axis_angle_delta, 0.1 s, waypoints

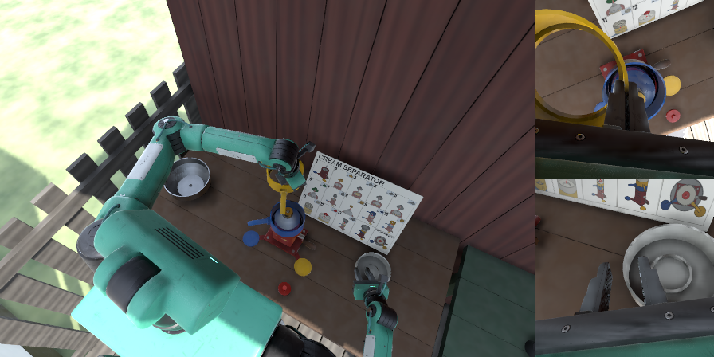R 493 -323 84, 70 42 -58, 51 -86 -1, 30. L 557 11 345, 20 -12 -97, -52 -86 0, 2. Base. Camera 66 -189 1227, 45 28 -85, 51 -86 -2

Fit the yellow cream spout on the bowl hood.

right position: 0.0 0.0 0.0
left position: -2.4 -3.7 -2.0; rotation: 0.02 -0.01 1.00 13.3; gripper: 0.0
base: 0.0 0.0 0.0
